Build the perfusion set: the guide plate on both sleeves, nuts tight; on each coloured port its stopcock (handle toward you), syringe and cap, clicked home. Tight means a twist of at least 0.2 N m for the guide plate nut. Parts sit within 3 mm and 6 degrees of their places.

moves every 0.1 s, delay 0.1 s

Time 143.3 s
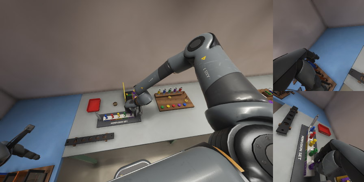C548 R487657341500600500406500534001t518537623i524556624m506555625r487541558e556536327 L384614267500600500597500477096t517513622i529394623m506393625r482393621e393507196 E483548

R500499500500499500500t500519493m500490495r500501498
R500499500500495500500t501520492i499490496
R500499500500490500500i499489496m500489495r500501499
R500499500500487500500t501520492
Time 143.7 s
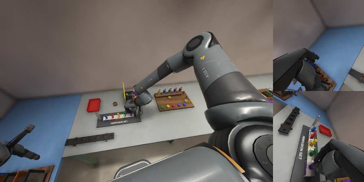C548 R487657341500600500403500526001t517537623i524556624m506555625r486542557e553534327 L384614267500600500597500477096t517513622i529394623m506393625r482393621e393507196 E483548

R500499500500487500500m500489494
R501499500500487500500i499489495
R501499500500488500500
R500499499500492500500
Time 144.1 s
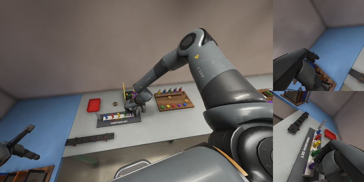C548 R487657341500600500400500509001t517537623i524555624m506555625r486542556e549532327 L384614267500600500597500477096t517513622i529394623m506393625r482393621e393507196 E483548

hold
hold
R501499499500498500500
R501499499500495500500
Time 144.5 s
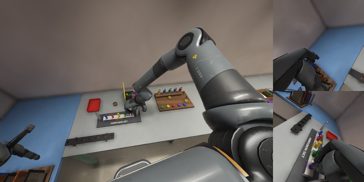C548 R487657341500600500400500504001t517537623i524555624m506555625r486542556e547532327 L384614267500600500597500477096t517513622i529394623m506393625r482393621e393507196 E483548

R500499499500494500500
R500499498500495500500
hold
hold
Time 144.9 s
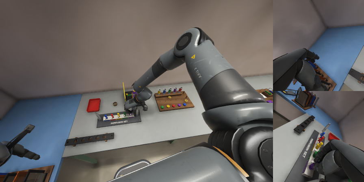C548 R487657340500600501400500497001t517537623i524555624m506555625r486542556e546532326 L384614267500600500597500477096t517513622i529394623m506393625r482393621e393507196 E483548

Rt500515494i499492497m500492496
Rt500505499i500497499m500497499
Rt500499500i500501500m500501500
Rt500499500i500501500m500501500
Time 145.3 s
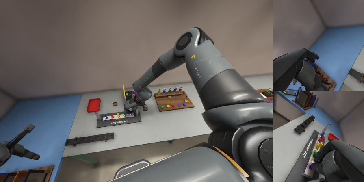C548 R487657340500600500400500497004t517536624i524557624m506556625r486542556e546532326 L384614267500600500597500477096t517513622i529394623m506393625r482393621e393507196 E483548

Rt500499500i500502500m500502500
Rt500498500i500502500m500502500
Rt500495500i501505500m500507500r500499502
R500500500t500494500i501506500m500509499r500499505
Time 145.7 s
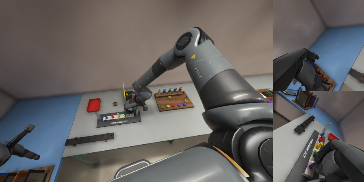C548 R487657340500600500400500497008t517534624i525559625m506558625r486542557e546532326 L384614267500600500597500477096t517513622i529394623m506393625r482393621e393507196 E483548

Rt500497500i500504500m500506499r500499505
Ri500502500m500502500r500499506
Rm500499500r500499505
Rr500499504
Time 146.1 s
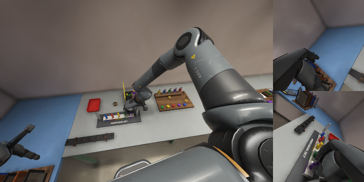C548 R487657340500600500400500497018t517530624i525564624m506565624r487540564e546532327 L384614267500600500597500477096t517513622i529394623m506393625r482393621e393507196 E483548

R499500500
Rr500500501
R499498500
R500490500
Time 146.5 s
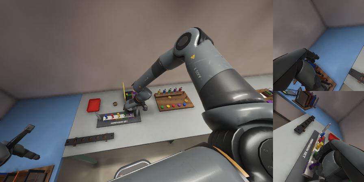C548 R487657340500600500400500497018t517530624i525564624m506564624r487540566e546531326 L384614267500600500597500477096t517513622i529394623m506393625r482393621e393507196 E483548

R499482500500501500500
R490483499500507500500
R480488497500513500500
R475495495500516500500
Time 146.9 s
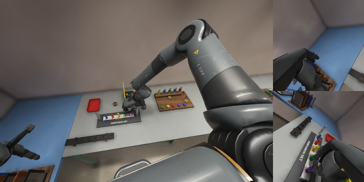C548 R482650339500600500400500507018t517530624i525564624m506564624r487540566e544526325 L384614267500600500597501477096t517513622i529394623m506393625r482393621e392507196 E483548

R476499496500516500500
R486504497500510500500
R495507499500504500500
R500511500
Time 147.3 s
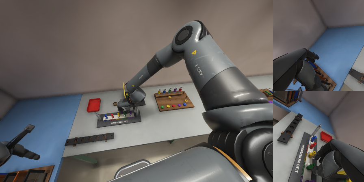C548 R476652338500600500403500523018t517530624i525564624m506564624r487540566e543529326 L384614267500600500597500477096t517513622i529394623m506393625r482393621e393507196 E483548

R501513500
R501512500
R500509500
R500505500
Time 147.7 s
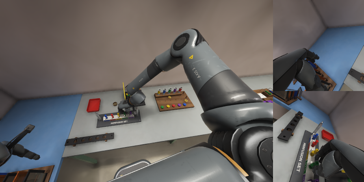C548 R476657338500600500403500523018t517530624i525564624m506564624r487540566e543534327 L384614267500600500597500477096t517513622i529394623m506393625r482393621e393507196 E483548

hold
R500500500
hold
Rt500503500i500498500m500498500
Rt500505500i500496500m500496500
Ri500496500m500496500
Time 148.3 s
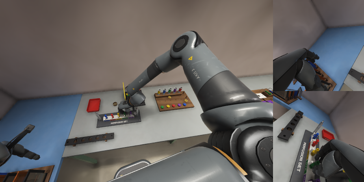C548 R476657338500600500403500523015t517531624i525563625m506563624r487540566e543534327 L384614267500600500597500477096t517513622i529394623m506393625r482393621e393507196 E483548

Rt499505500i500495500m500495500
Rt499504500i500495500m500495500
Rt500504500i500495500m500495500
R500500500500499500500t500501500i500499500m500499500
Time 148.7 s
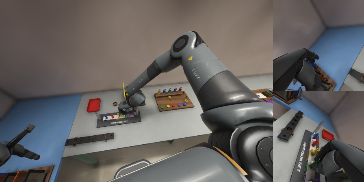C548 R476657338500600500403500523005t516536624i525558625m506558625r487540566e543534327 L384614267500600500597500477096t517513622i529394623m506393625r482393621e393507196 E483548

R500500500500496500500t502512495i500494497m500496497r500500499
R500500500500493500500t503524490i499488495m500490495r500500497
R500500500500491500500t504531485i499484493m500486493
R500499500500492500500t504529486r500500497
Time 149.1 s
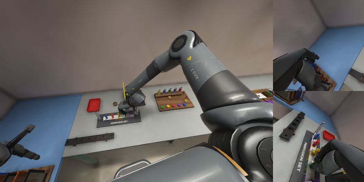C548 R476657338500600500401500516002t517539623i524558625m506557624r487540564e541533326 L384614267500600500597500477096t517513622i529394623m506393625r482393621e393507196 E483548

R500499500500495500500i499483493m500486492r500500497
Rt502521491i499486495m500489494r500500497
Rt502519492i499487495m500490495r500500497
Rr500500497
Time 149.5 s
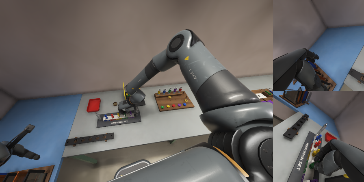C548 R476657338500600500400500509001t517540623i524558625m506557624r487540561e540533326 L384614267500600500597500477096t517513622i529394623m506393625r482393621e393507196 E483548

Rt501514494i499490496m500492496
Rt500505499i500497499m500497499r500500501
Rt500499500i500501500m500501500r500500502
Ri500501500m500502500
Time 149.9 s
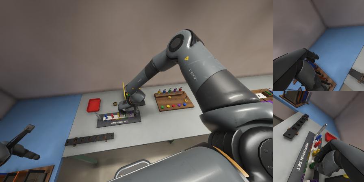C548 R476657338500600500400500509003t517538623i525558625m506557624r487540559e540533326 L384614267500600500597500477096t517513622i529394623m506393625r482393621e393507196 E483548

Rt500499500i500502500m500502500
Rt500499500i500502500m500502500
Rt500494500i501505500m500506500r500500501
Rt500493500m500507500r500500503
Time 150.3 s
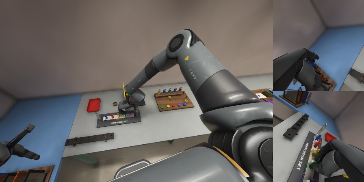C548 R476657338500600500400500509010t517535623i525562625m506561625r487540561e540533326 L384614267500600500597500477096t517513622i529394623m506393625r482393621e393507196 E483548

Ri500502500m500504500r500500505
hold
Rm500499500r500500503
hold
